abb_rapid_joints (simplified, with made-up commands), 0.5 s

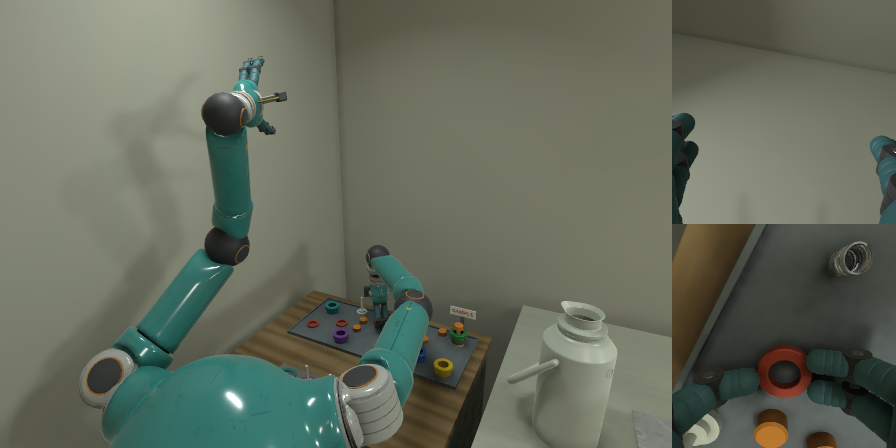R joints 118 47 -69 46 -94 93 13, 707 -225 9, 0 0 -100, -98 -21 0, 31, tips 0 -25 129, 12 23 130, -12 23 130. L joints 164 5 1 73 156 109 -162, 461 9 731, 100 2 8, 8 -12 -99, 126, tips 0 75 145, 12 -74 147, -12 -74 147. Torso joints 248. Base. Camera -458 -285 756, 93 15 -33, 14 -99 -5
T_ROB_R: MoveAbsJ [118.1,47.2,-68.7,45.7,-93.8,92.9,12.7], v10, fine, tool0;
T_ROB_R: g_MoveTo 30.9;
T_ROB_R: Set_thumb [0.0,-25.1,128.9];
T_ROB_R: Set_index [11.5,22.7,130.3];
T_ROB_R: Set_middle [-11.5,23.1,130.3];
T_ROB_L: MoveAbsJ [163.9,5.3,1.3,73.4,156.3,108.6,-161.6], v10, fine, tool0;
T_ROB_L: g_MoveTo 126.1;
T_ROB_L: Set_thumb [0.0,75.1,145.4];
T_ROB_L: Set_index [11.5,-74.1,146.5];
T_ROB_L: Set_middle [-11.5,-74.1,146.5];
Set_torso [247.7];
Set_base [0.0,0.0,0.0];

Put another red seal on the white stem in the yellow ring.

T_ROB_R: MoveAbsJ [117.1,57.5,-66.2,71.0,-90.8,96.9,28.1], v300, fine, tool0;
T_ROB_R: g_MoveTo 15.9;
T_ROB_R: Set_thumb [0.0,-19.2,127.1];
T_ROB_R: Set_index [11.5,19.2,129.3];
T_ROB_R: Set_middle [-11.5,17.8,128.6];
Set_base [-0.1,0.2,0.0];
